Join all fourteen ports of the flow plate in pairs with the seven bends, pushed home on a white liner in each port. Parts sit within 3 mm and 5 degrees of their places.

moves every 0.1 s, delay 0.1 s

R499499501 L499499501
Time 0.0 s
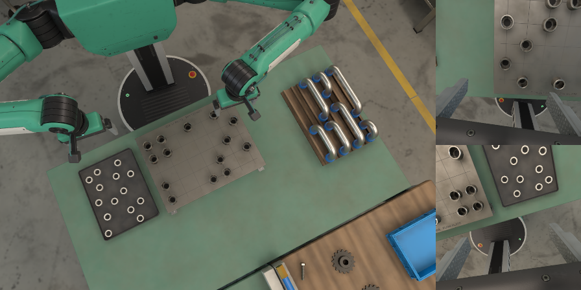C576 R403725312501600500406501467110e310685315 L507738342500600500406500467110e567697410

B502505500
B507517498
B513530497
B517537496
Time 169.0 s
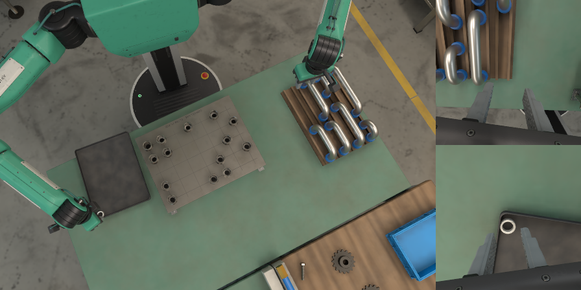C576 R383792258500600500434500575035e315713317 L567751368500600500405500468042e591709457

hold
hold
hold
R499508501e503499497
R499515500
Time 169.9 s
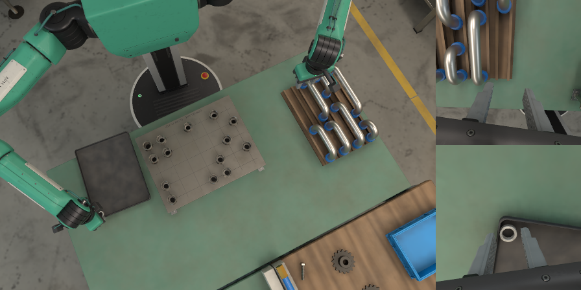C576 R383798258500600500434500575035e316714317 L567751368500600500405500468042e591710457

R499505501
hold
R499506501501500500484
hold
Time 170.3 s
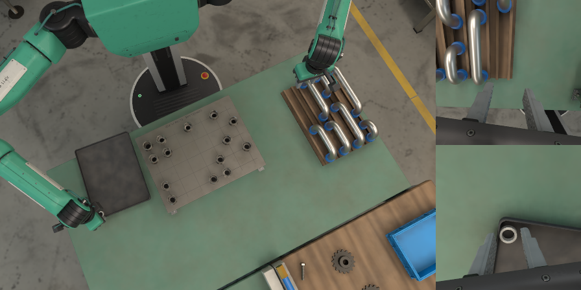C576 R383799258500600499434501575035e317715317 L567751368500600500405500468042e591710456

hold
hold
R498501503
R499494504
R504485509500500501500
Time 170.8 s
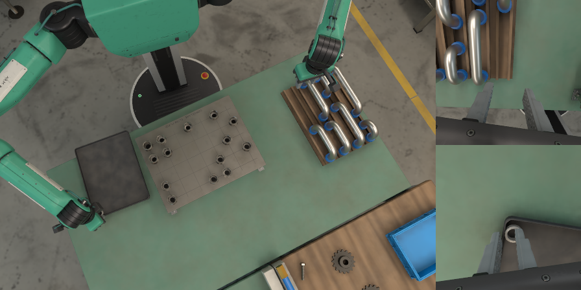C576 R383799258501600500434500575019e316715317 L567751368500600500405500468042e591710456

R511477517
R519476528
R525480536
R528485540
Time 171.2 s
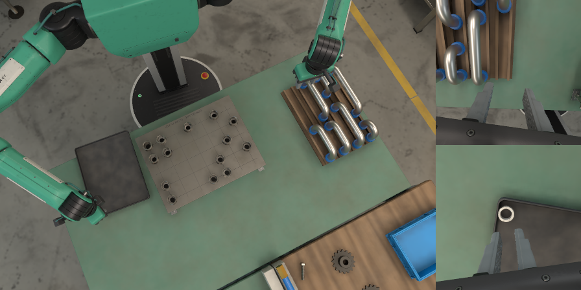C576 R388791265500600500434500575019e315712318 L567751368500600500405500468042e591710457

R529486541e506493496
R529485541e509492494
R529485542e510494493
R529485542e514494491
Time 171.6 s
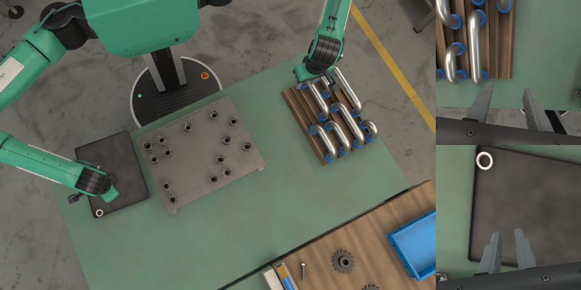C576 R400785282500600500434500575019e316709317 L567751368500600500405500468042e591710456

R529486542
R528487541
R529487541
R529489541
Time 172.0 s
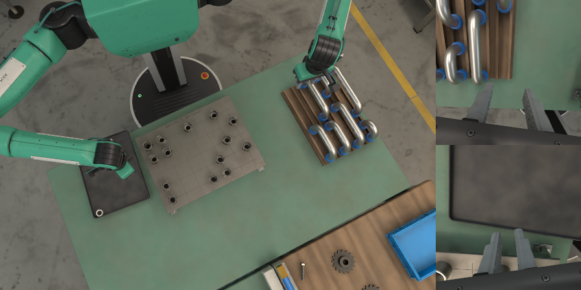C576 R413779301500600500434500575019e323706313 L567751368500600500405500468042e591710457

R528494541e530495485
R522500533
R514505522
R507506512
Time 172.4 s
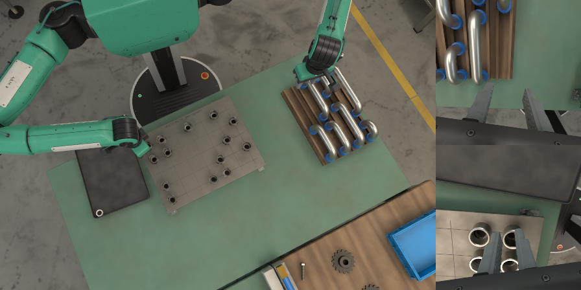C576 R425776317499600500434500575019e334705307 L567751368500600500405500468042e591709457

R502503505
hold
hold
hold
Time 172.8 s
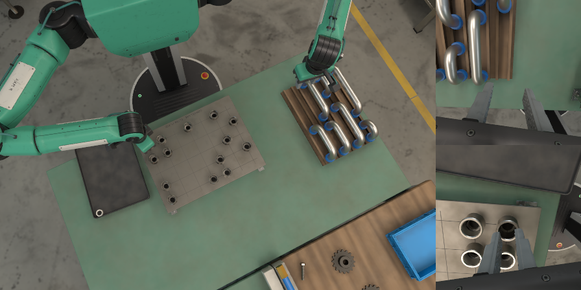C576 R427778321500600501434499575019e337706306 L567751368500600500405500468042e591709457

R494499494499500500516
R488499486
R479500475
R472501465
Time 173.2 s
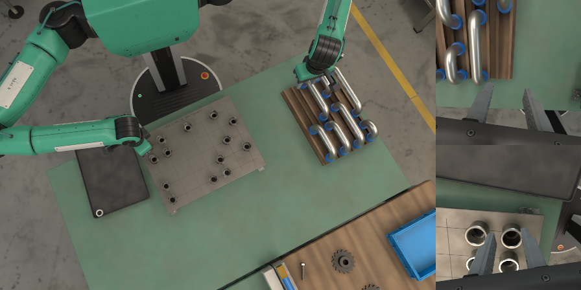C576 R424778316500600500434500575035e334706307 L567751368500600500405500468042e591709457

R468505461
R467509460e475502514
R468511459500500500500
R468511459
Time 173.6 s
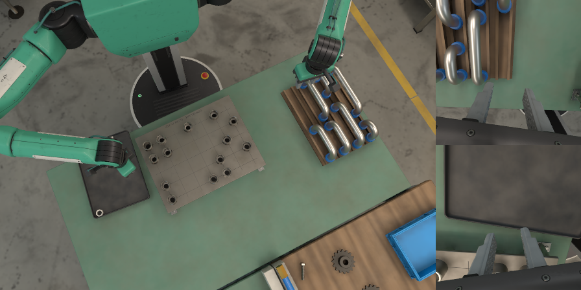C576 R411781298500600500434500575035e322707313 L567751368500600500405500468042e591709457

R468511460500500500500
R468511459
R468511459
R468511460
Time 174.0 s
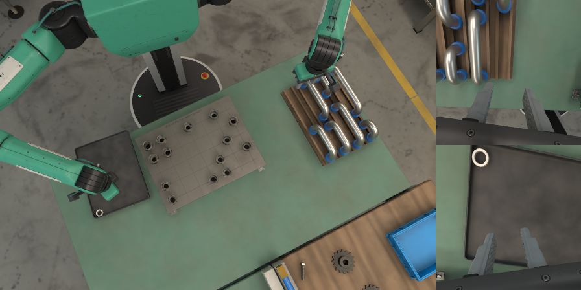C576 R397786280500600500434500575035e315710318 L567751368500600500405500468042e591709457

R470511461e499503501
R471510464e502502499
R478507473
R486504483
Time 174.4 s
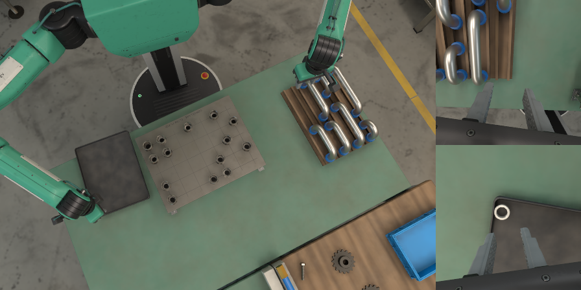C576 R384791263500600500434500575035e314711319 L567751368500600500405500468042e591709457

R494501492
hold
hold
hold
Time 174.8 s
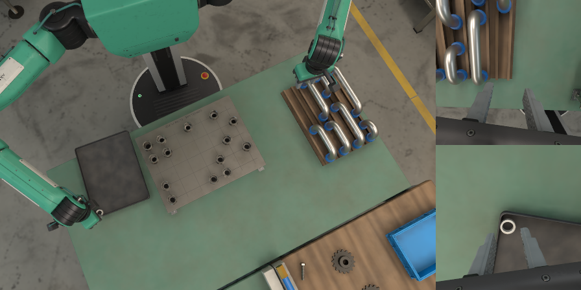C576 R382792259500600500434500575035e314712318 L567751368500600500405500468042e591710457

hold
R500499501
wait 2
R500507501
R499515500
R499515500
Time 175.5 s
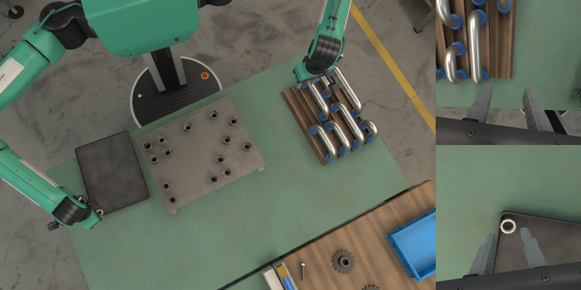C576 R382793259500600500434500575035e314713318 L567751368500600500405500468042e591710457

R500511500
R499508501
R499507501
R499505501
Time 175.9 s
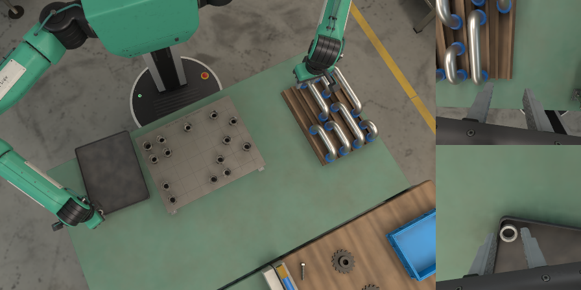C576 R382799259500600500434500575035e315715318 L567751368500600500405500468042e591710457

R499505501501500500485
hold
hold
hold
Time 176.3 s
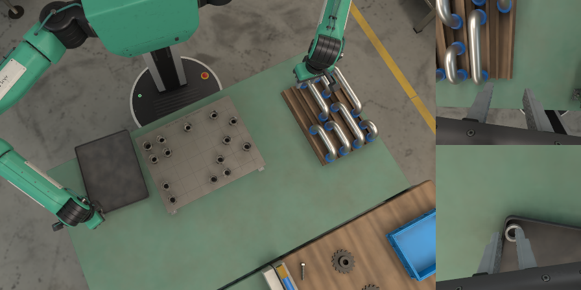C576 R383799259501600500434501575019e315715317 L567751368500600500405500468042e591709456

R498504502
R498498503
R500490505500500501500
R507480512
R515475522
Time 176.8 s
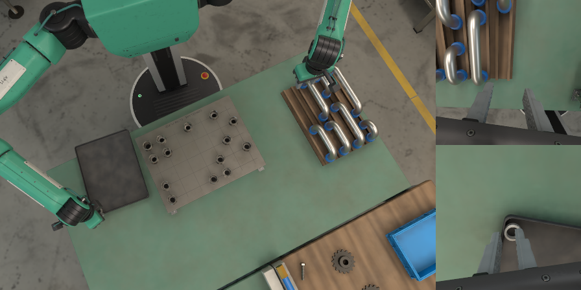C576 R383798260500600500434500575020e315715318 L567751368500600500405500468042e591710457

R523478532e499490501
R528483538e503490498
R529486540
R530485540
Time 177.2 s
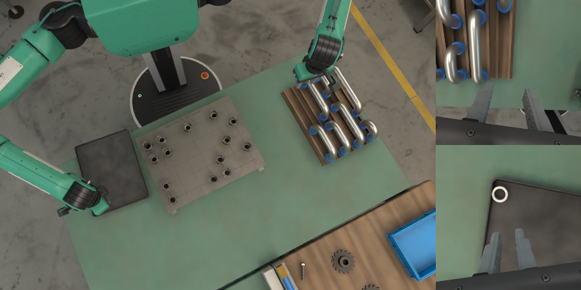C576 R392788272500600499433500575020e314710318 L567751368500600500405500468042e591709457

R530485541
R529485541
R529486541
R530486540e518492488
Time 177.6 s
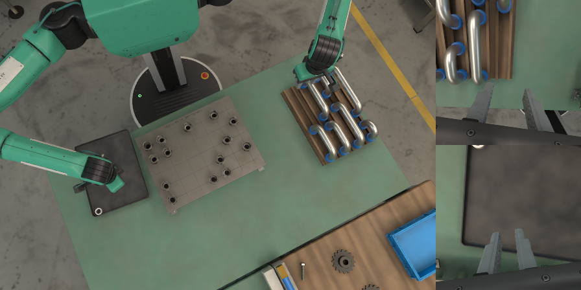C576 R405782290500600500434500575020e317708316 L567751368500600500405500468042e591710457

R530486540e521491487
R530487541e524493486
R529492540e529496485
R526498537500500500500
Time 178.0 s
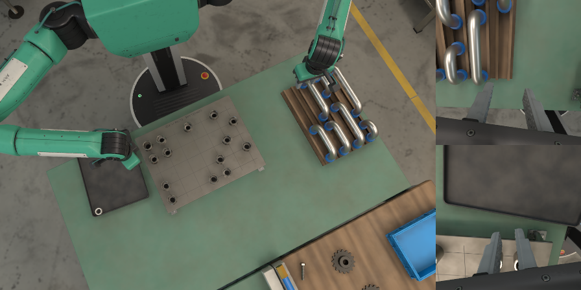C576 R418777308500600500434500575020e327705311 L567751368500600500405500468042e591710457

R519504527
R511506516
R504504508
hold
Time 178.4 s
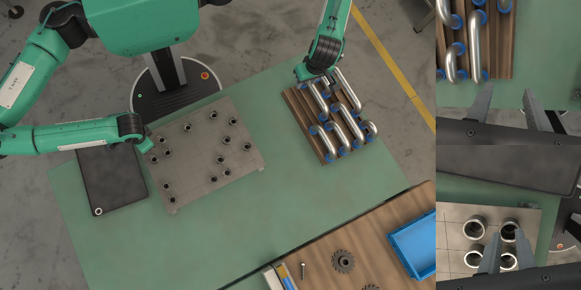C576 R427777320499600500434500575020e337705306 L567751368500600500405500468042e591709457

hold
hold
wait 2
R498500500
hold
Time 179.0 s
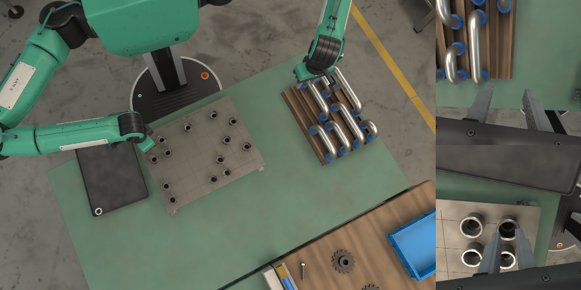C576 R428778321500600500434500575020e338705306 L567751368500600500405500468042e591709457

hold
hold
R494499494500500500515
R488499487
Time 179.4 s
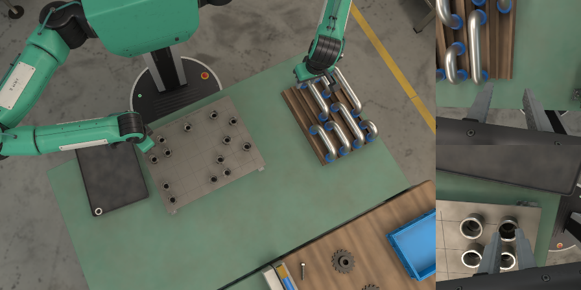C576 R427778320500600500433500575021e337706306 L567751368500600500405500468042e591709457

R479500476
R471501467
R467505462e471502515
R466509460e473502515
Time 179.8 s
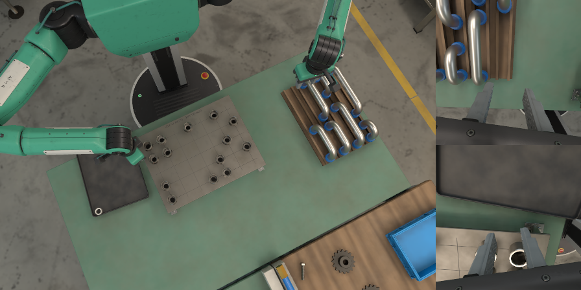C576 R418778308500600500434500575035e328706310 L567751368500600500405500468042e591709457

R467511460e479505513
R468511461e483506511
R467511460e485505510
R466511460e487505509
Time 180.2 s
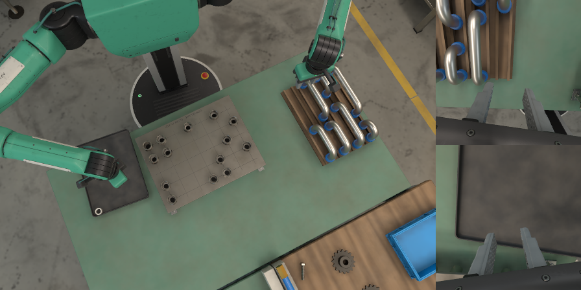C576 R404783290500600500434500575035e318708316 L567751368500600500405500468042e591710457

R467511461e493505505
R468511461500500500500
R469511461
R471511464
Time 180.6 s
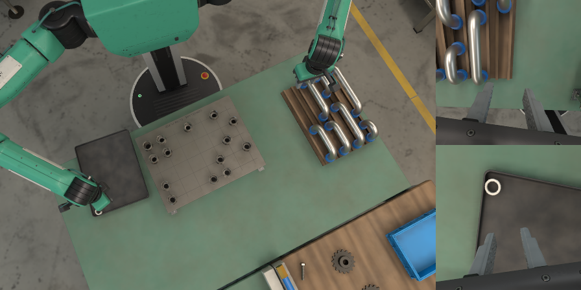C576 R389789272500600501434499575035e313710319 L567751368500600500405500468042e591709457

R478507473
R486504484
R493501493
R498499499
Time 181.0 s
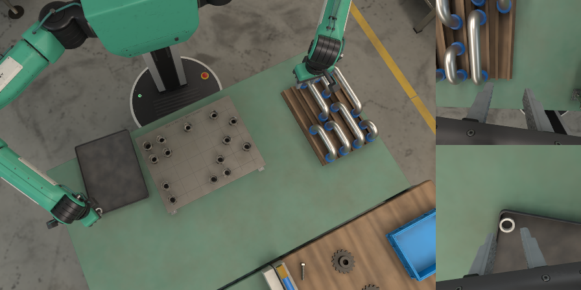C576 R381792261500600501434499575035e313712319 L567751368500600500405500468042e591709457

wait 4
R500499501
hold
R500499501
hold
R500499501
hold
R499504501
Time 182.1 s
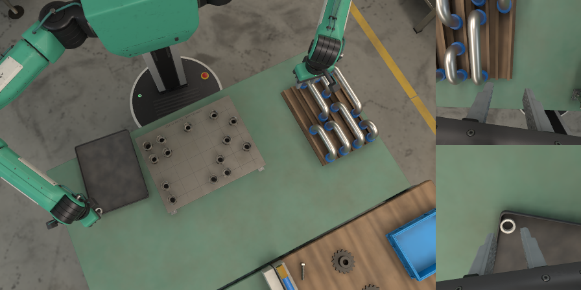C576 R381792261500600500434500575035e313712319 L567751368500600500405500468042e591709457

R499512500
R499515500
R499513501
R499510501
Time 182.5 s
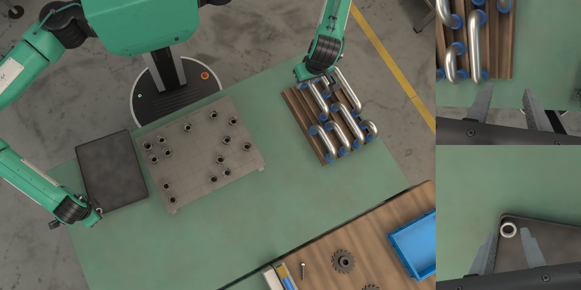C576 R381796261500600500434499575035e314714319 L567751368500600500405500468042e591709457

R500508501
R500505501
R500505501
R500505501500500500485
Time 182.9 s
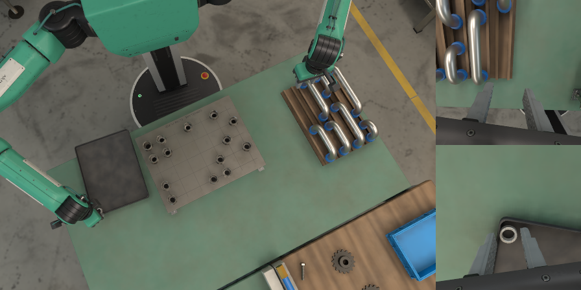C576 R381799261500600500434500575034e314715319 L567750368500600500405500468042e591709457

hold
R499505502
hold
R498501503
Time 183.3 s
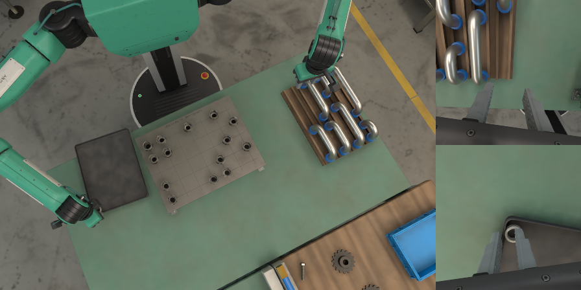C576 R381799260500600499434501575020e314715319 L567751368500600500405500468042e591709457

R499494504
R504485508e500491499
R512477516
R519476526
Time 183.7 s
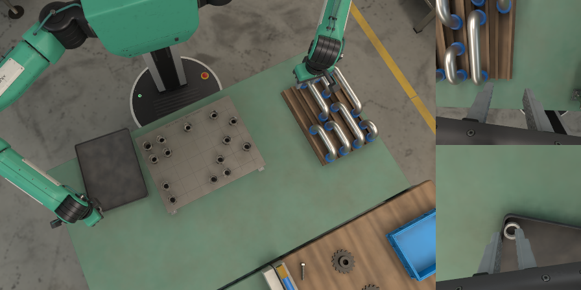C576 R382796262500600500434500575019e313713319 L567751368500600500405500468042e591709457

R525480535
R529484538
R531485539
R531486540
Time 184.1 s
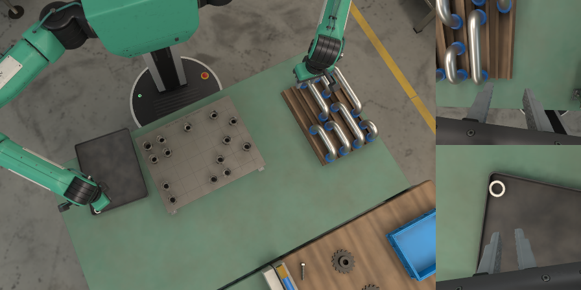C576 R392788276500600499434500575019e313710319 L567751368500600500405500468042e591710457

R530486540e513492491
R531485540
R530485539
R530486540
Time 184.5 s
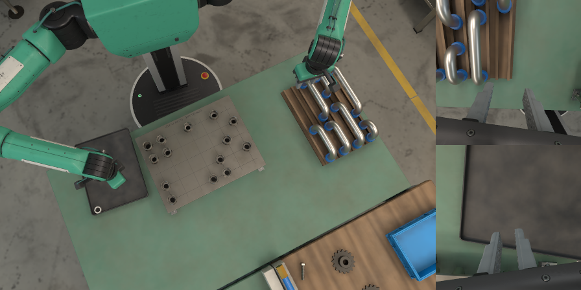C576 R406781293500600500434500575019e318707316 L567751368500600500405500468042e591709457

R530486540
R530490539
R529495538e531495484
R524500532e529497487
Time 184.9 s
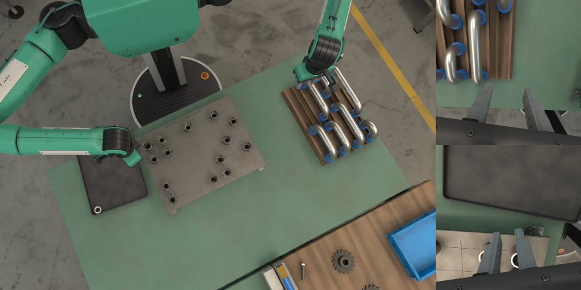C576 R419776310500600500434500575019e328705310 L567751368500600500405500468042e591710457

R515505521e520501491 Le500501498
R507506512
R502502504
hold
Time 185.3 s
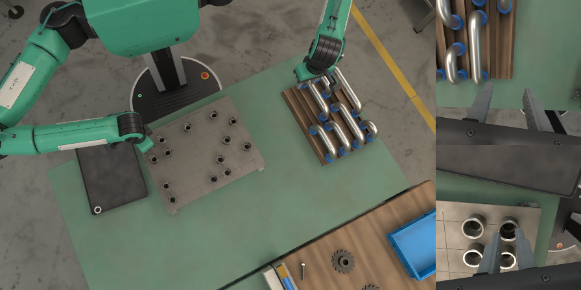C576 R427777320499600500434500575019e337705306 L567751368500600500405500468042e591709457

hold
hold
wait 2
R498500500
hold
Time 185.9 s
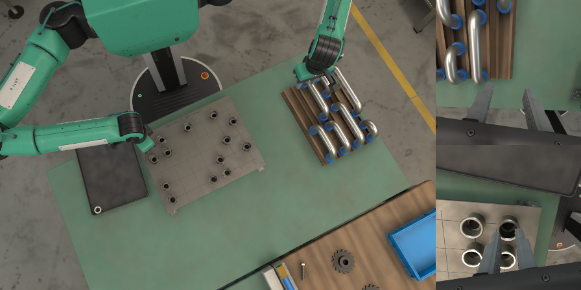C576 R427778321500600500434499575019e337705306 L567751368500600500405500468042e591709457

hold
hold
R494499495500500500516
R487499488
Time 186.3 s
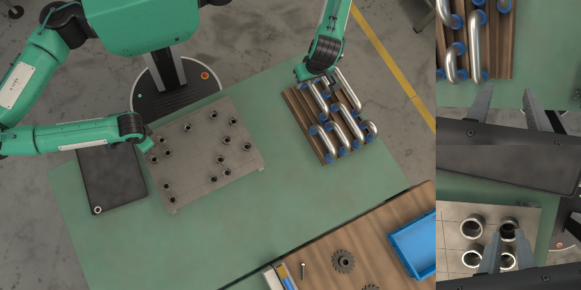C576 R427778320500600500433499575021e337705306 L567751368500600500405500468042e591709457

R478500477
R471502467
R467505463
R466509462
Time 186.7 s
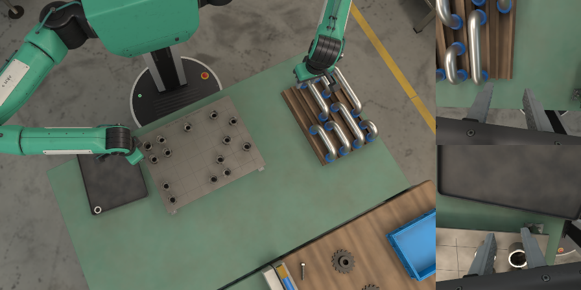C576 R417779308500600501434500575035e327706310 L567751368500600500405500468042e591709457

R467511461e479503513
R467511461e481501512
R467511461
R466512462
